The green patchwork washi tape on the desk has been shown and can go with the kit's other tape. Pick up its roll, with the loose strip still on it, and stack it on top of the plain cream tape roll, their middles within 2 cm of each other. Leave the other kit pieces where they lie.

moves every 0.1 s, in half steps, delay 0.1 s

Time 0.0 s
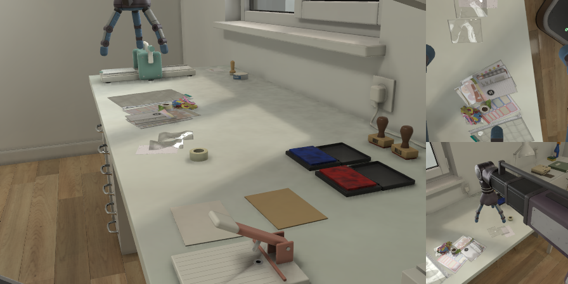C518 R451529528500600500411500546142t500418647i571541647m429541647e426468524

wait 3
R502500489500508500500t500504500i496498500m504498500
R506500475500516500500t500510500i492495500m508495500
R512500456500526500500t500512500i490494500m510494500
R518500443500534500500t500510500i491495500m509495500
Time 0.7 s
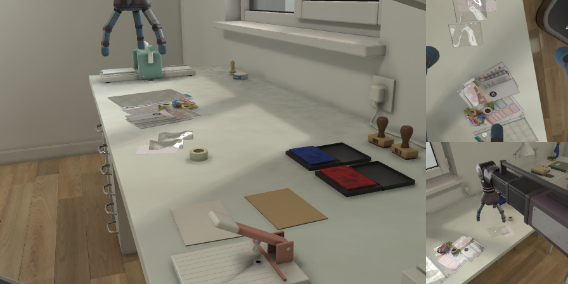C518 R452529525500600500414500551133t500425647i565537647m435537647e427468522

R521500432500540500500t500507500i491495500m509495500
R522500427500544500500t500505500i491495500m509495500
R521500425500546500500t500505500i491495500m509495500
R521500425500546500500t500506500i491495500m509495500
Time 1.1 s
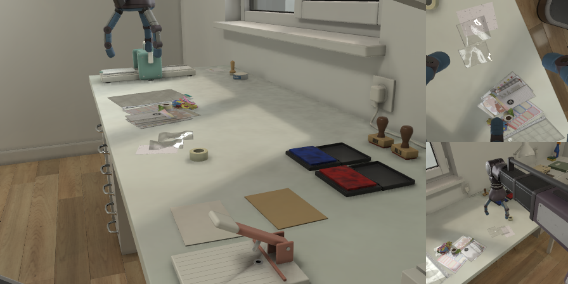C518 R455529514500600501429500571110t500435647i554531647m446531647e430468513

R521500425498546501500t500507500i491495500m509495500
R521500425498546501500t500508500i491495500m509495500
R522500423498546501500t500508500i490494500m510494500
R522500423499546498500t500508500i496498500m504498500
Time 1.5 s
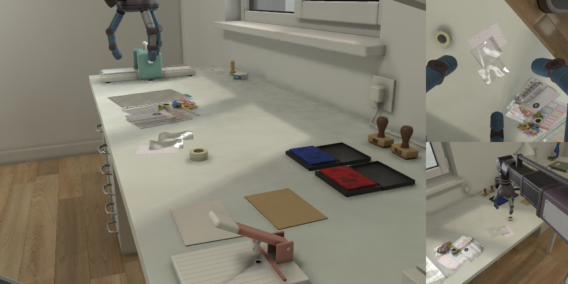C518 R459529500500600500452500588088t500444647i543525647m457525647e433468502

R523500425499544498500t500508500i496498500m504498500
R521500425500546500500t500508500i497498500m503498500
R521500425500546500500t500504500
R521500425500546500500t500505500
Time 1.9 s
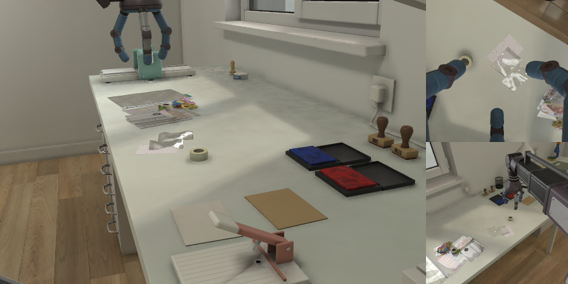C518 R463529487500600500478500598074t500453647i538522647m462522647e437468490

R523500425498546501500t500505499i494497499m506497499
R523500425498546501500t500502500i500500499m500500499
R523500425498546501500
R521500425500544500500
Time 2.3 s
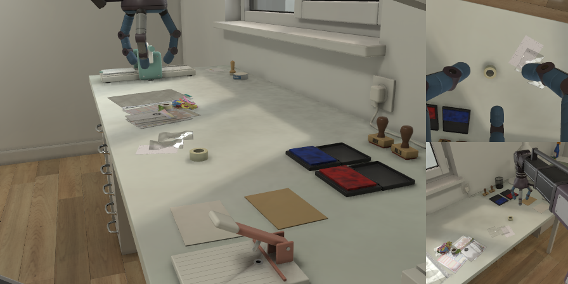C518 R467529473500600500507500600067t500457647i535520646m465520646e441468479

R521500425500544500500
R521500425500546500500
R523500425500546500500
R521500425500546500500
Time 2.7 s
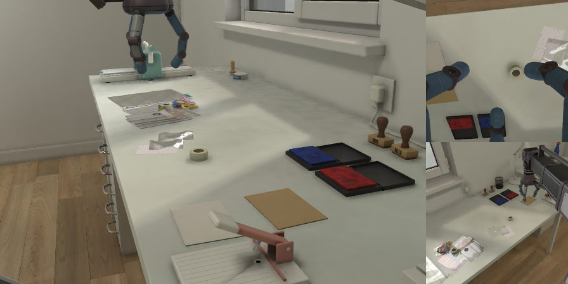C518 R470529460500600500534500594070t500456647i537521646m463521646e445468467

R521500425497546499500
R521500425497546499500
R523500425498546501500
R523500425500544500500
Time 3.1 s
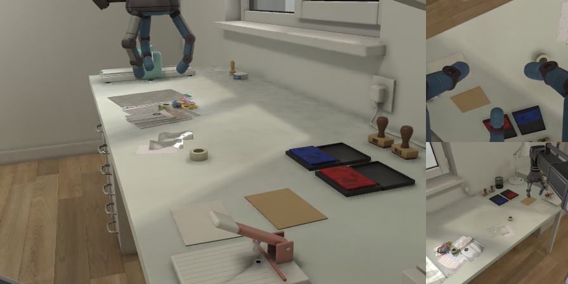C518 R474529446500600500559500581070t500456647i537521646m463521646e449468456

R522500423500544500500
R521500425500546500500
R521500425500546500500
R521500425500546500500
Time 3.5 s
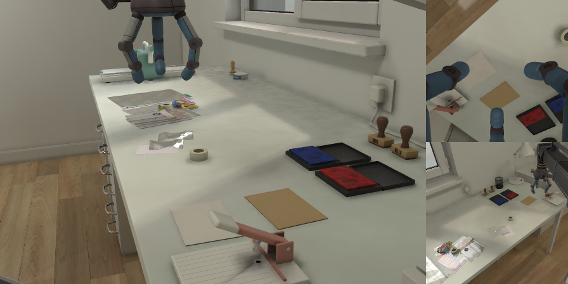C518 R478529433500600500579500561070t500456647i537521646m463521646e454468444

R522500427500544500500
R521500432500542500500
R517500444498534501500
R513500458498526501500
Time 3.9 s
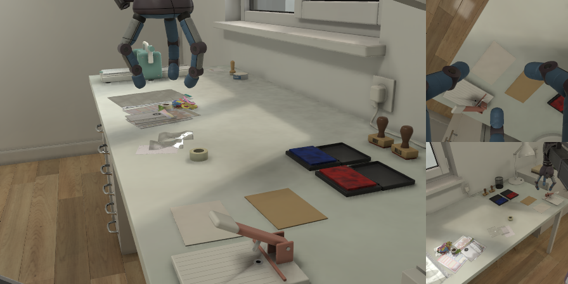C518 R481529420500600500592500538070t500456647i537521646m463521646e458468432

R506500475
R502500489499506498500
hold
hold
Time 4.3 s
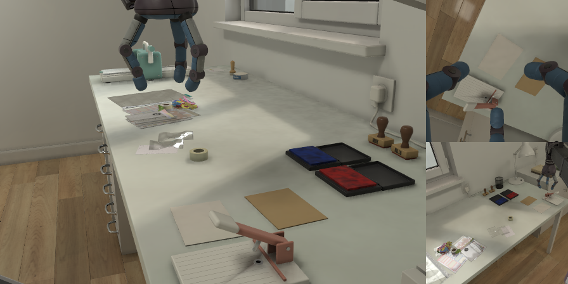C518 R483529416500600500595500530070t500456647i537521646m463521646e460468427

R500500500500500500500
R501500497
R507500485
R516500467
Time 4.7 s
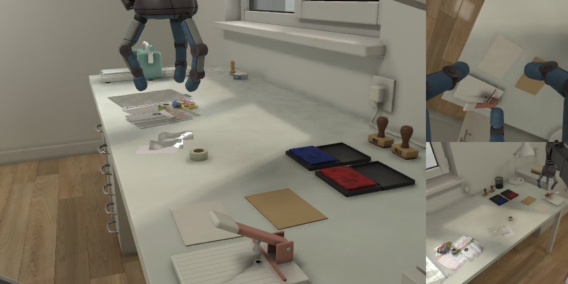C518 R483529415500600500595500530070t500456647i537521646m463521646e460468427

R530500441
R540500421
R548500405
R549500396
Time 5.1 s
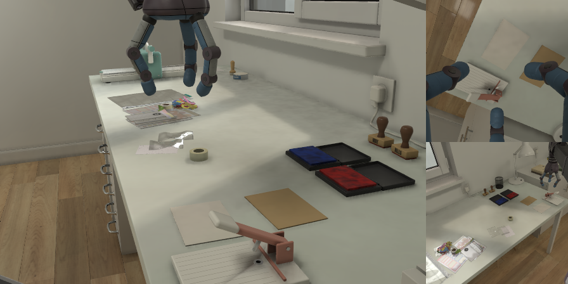C518 R488529405500600500595500530070t500456647i537521646m463521646e465468419

R551500396
R550500394500502500500
R550500398
R548500405
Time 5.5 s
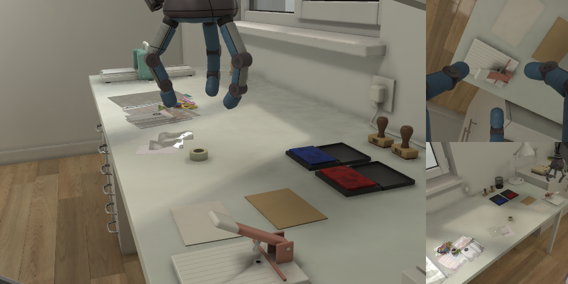C518 R497529386500600500596500529070t500456647i537521646m463521646e474468401

R539500421
R529500442
R516500465
hold
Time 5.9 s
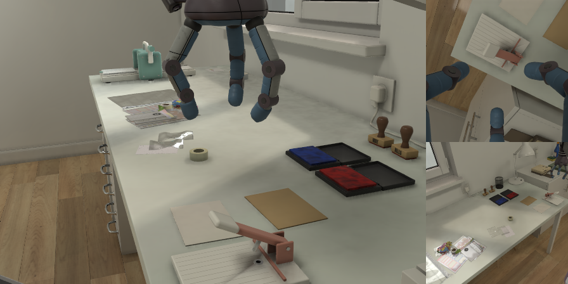C518 R504529373500600500596500529070t500456647i537521646m463521646e482468387

hold
hold
hold
R500508500e501508502
R500522500e501522502
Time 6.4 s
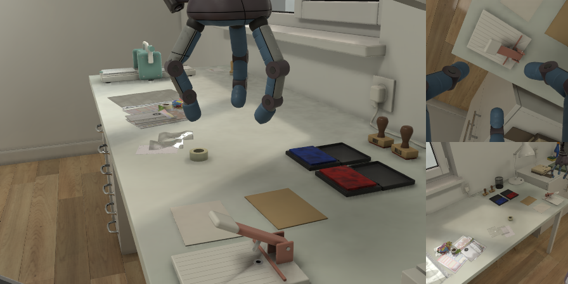C518 R504529372500600500596500529070t500456647i537521646m463521646e483468386

R500540500e500538500
R500558500e500550500
R500566500e500554500
R500566500e500556500
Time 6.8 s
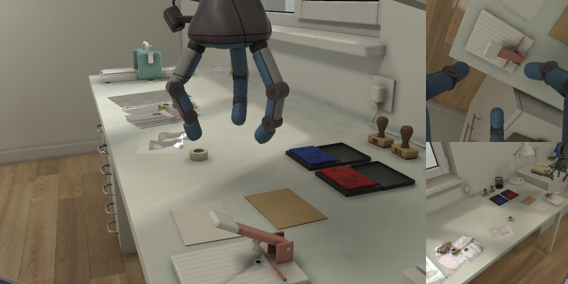C518 R504536372500600500596500529070t500456647i537521646m463521646e483473386

R500568500e500554500
R500566500e501554502
R500568500e501554502
R500566500e501554502
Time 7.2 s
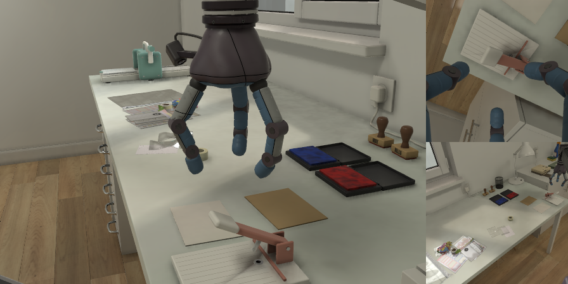C518 R504546372500600500596500529070t500456647i537521646m463521646e483483386

R500558500e501554502
R501544502e501544502
hold
hold
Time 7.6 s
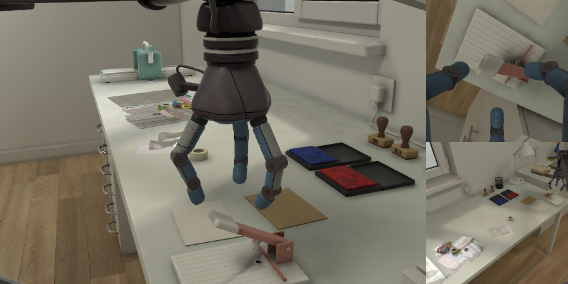C518 R504555372500600500596500529070t500456647i537521646m463521646e483493386

hold
hold
R500506500e500506500
R500522500e500522500
R499542498e500540500
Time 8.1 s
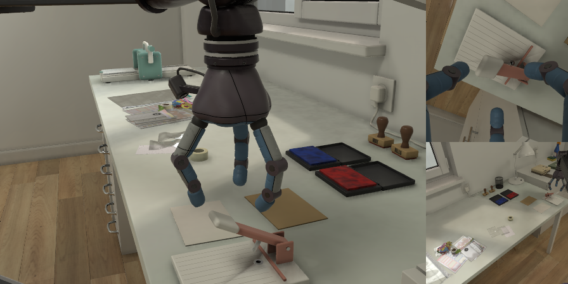C518 R504556372500600500596500529070t500456647i537521646m463521646e483494386

R499558498e500552500
R500566500e500556500
R500568500e500556500
R500566500e501554502
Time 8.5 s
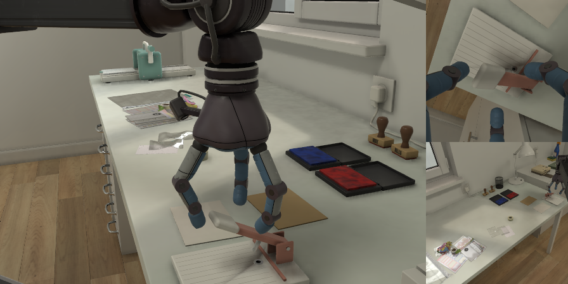C518 R504564372500600500596500529070t500456647i537521646m463521646e483502386

R500556500e500554500
R500538500e500538500
hold
hold
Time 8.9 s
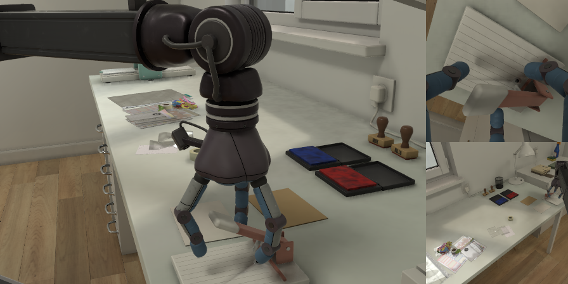C518 R504573372500600500596500529070t500456647i537521646m463521646e483512386

hold
Rt500505499i497498500m503498500
Rt500511499i492495500m508495500
Rt500512500i490494501m510494501
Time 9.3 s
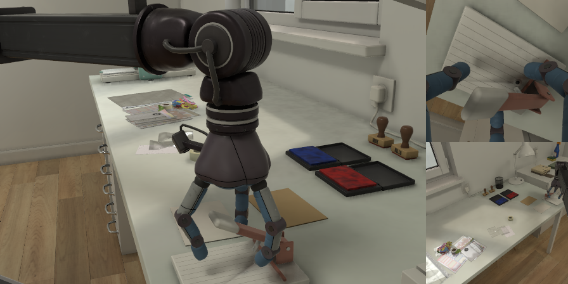C518 R504573372500600500596500529067t500459647i536521646m464521646e483512385

Rt500512500i490494500m510494500
Rt500511500i490494500m510494500
Rt500512500i489494500m511494500
Rt500512500i490494500m510494500
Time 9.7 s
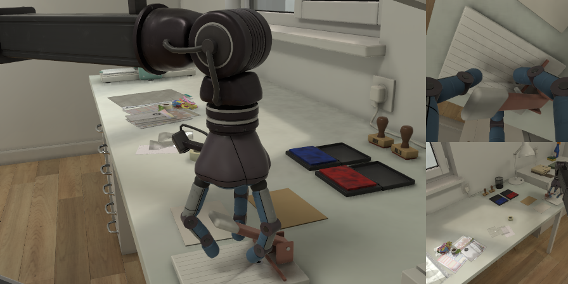C518 R504573372500600500596500529038t500474646i524514647m476514647e483512386

Rt500510500i490494500m510494500
Rt500504498i494496497m506496497
Rt500501500i499499500m501499500
Rt500501500i498499500m502499500
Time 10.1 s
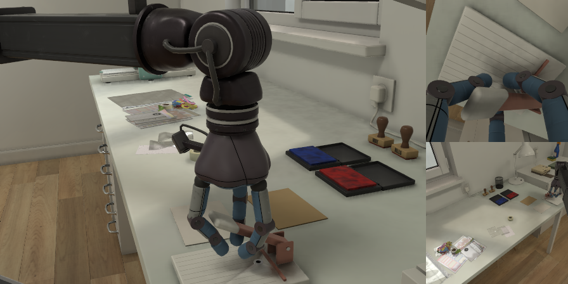C518 R504573372500600500596500529015t500485646i514508646m486508645e483512386

Rt500508497i490495496m510495496
Rt500500501i500500501m500500501
Rt500502500i497499499m503499499
Rt500504498i494497497m505497497
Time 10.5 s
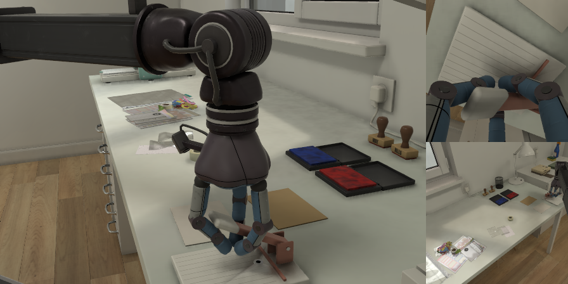C518 R504573372500600500596500529008t500488645i510506645m490506645e483512386

Rt500499501i501501501m499501501
hold
Rt500495502i505503503
hold
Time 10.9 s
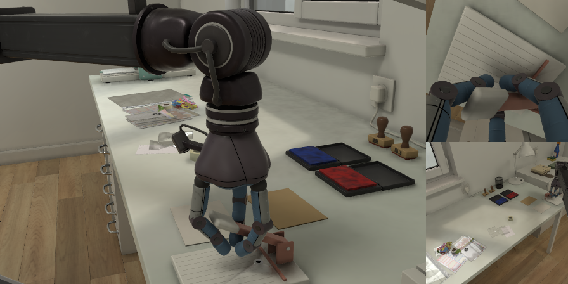C518 R504573372500600500596500529009t500487646i511506646m489506646e483512386

Rt500499500i501500500
R500496500
R500486500t500501500e501486502
R500468500e501470502
R498450501e501456502
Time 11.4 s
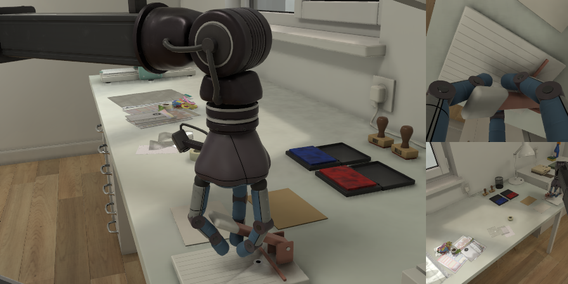C518 R504573372500600500596500529012t500485647i512507646m488507646e483511385

R500436500e501446502
R500430500e501444502
R500432500i497500499e501444502
R499442503m502499499e501446502
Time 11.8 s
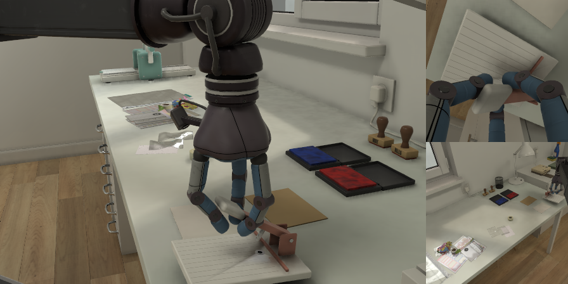C518 R504564372500600500596500529015t500486647i515507647m486508647e483502385

R499460503i496500499e500460500
Rm503499499
R500496500i496499499
Ri496499498m504499498
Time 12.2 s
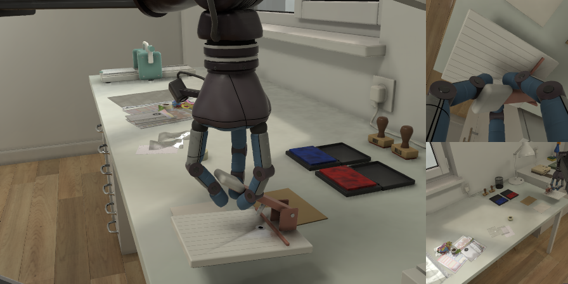C518 R504556372500600500596500529015t500486647i514508647m486508648e483495386

Ri495499498m504498498
Rm505498498
Ri495499498m505498498
Rm505498497
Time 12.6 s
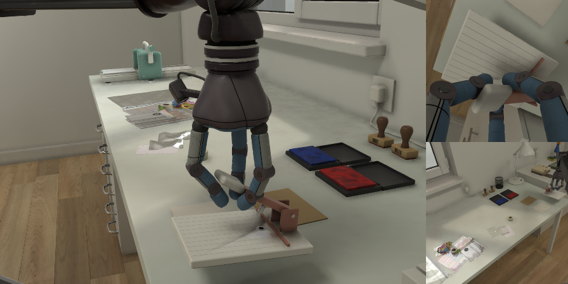C518 R504557372500600500596500529015t500486647i514508647m486508647e483495386

Ri495498498m506498497
R495498510i494498497
R490498527
R483498550
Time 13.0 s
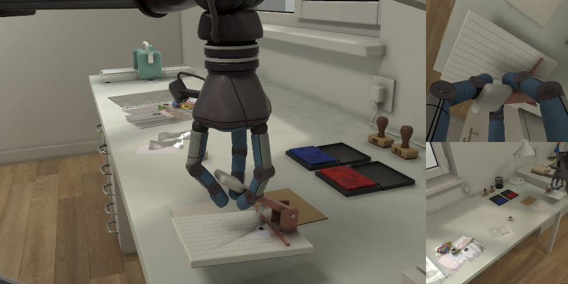C518 R504557372500600500596500529014t500486647i514507647m486507647e483495386

R475498570500498500500m506499497
R467498589m507499497
R461498608i494498497
R459498622500498500500
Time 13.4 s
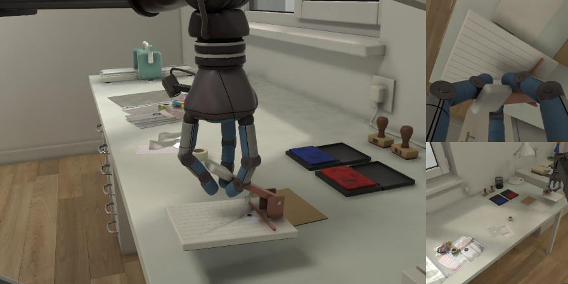C518 R500557383500600500596500530014t500486647i513507647m486507647e479495396

R456498625500496500500i493499497m507499497
R456498625
R456498623m508499497
R456498625500498500500
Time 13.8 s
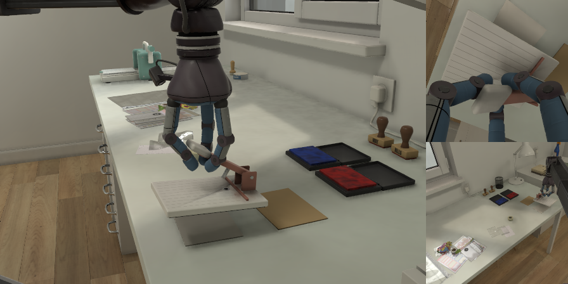C518 R493557404500600500595500531014t500486647i513507647m487507647e471495416

R456498625i493499497m508498497
R456498625500496500500
R456498625
R458500624502496499500i492499497m508498497
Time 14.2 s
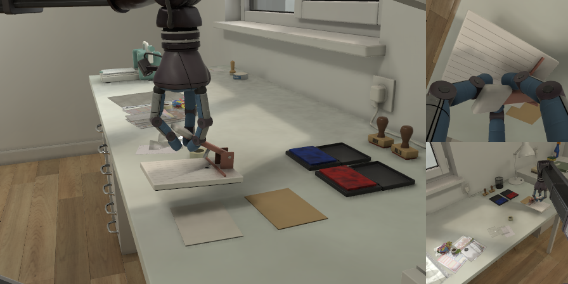C518 R485557427500600499595501533014t500486647i513507647m487507647e462495437

R458500624
R458500624
R456500625500498500500m509498496
R456500625500496500500
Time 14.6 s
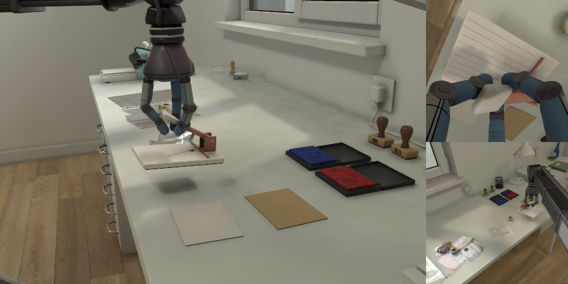C518 R478557449500600500594500534014t500486647i513507647m487507647e454495456

R456500625
R456500623
R456500623502498499500i491499496
R456500623
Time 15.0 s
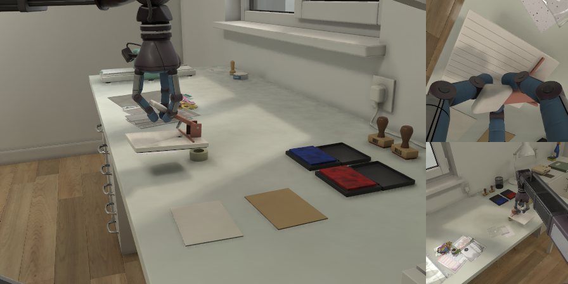C518 R471557471500600499593500536013t500486647i513507647m487507647e446495476

R458500624502496499500
R458500624
R458500624500496500500m509498496
R456500625
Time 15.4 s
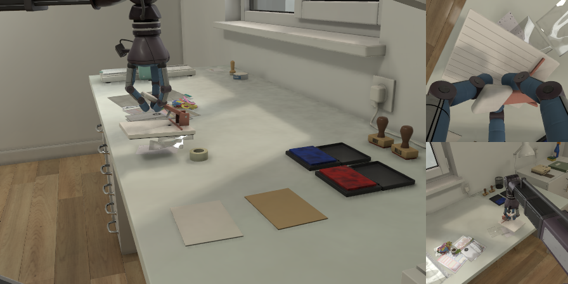C518 R463557493500600500593500538013t500486647i513507647m487507647e438495495

R456500625
R456500623502498499500
R456500623i491499497
R458500624502496499500m510498496
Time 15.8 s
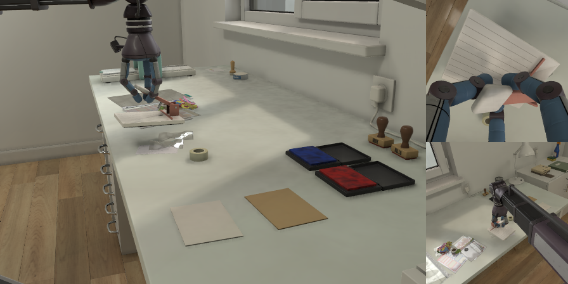C518 R455557515500600499592500539013t500486647i513507647m487507647e430495514

R458500624
R458500624500496500500i490498496
R456500623
R459500615
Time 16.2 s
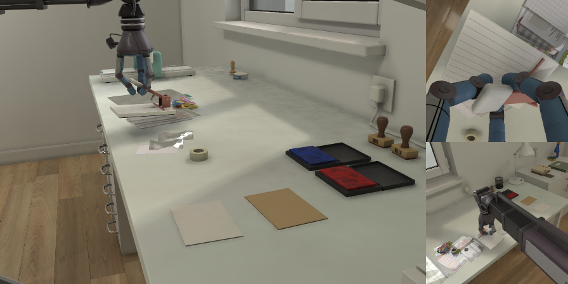C518 R448557537500600499591500540013t500486647i513507647m487507647e423495532

R465500601503498501500
R472500579m510498495
R478500560i490498495
R486500539
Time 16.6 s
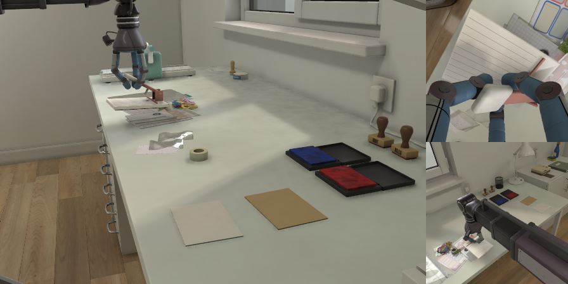C518 R442557556500600499591500542013t500486647i513507647m487507647e418495547

R494500519
hold
Rm509499496
hold
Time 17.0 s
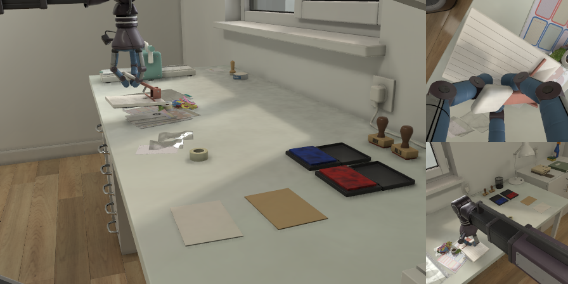C518 R440557561500600500591500542012t500486647i512507646m488507646e417495551

hold
R500506500e498508501
R500522500e498522501
R500540500e498540501
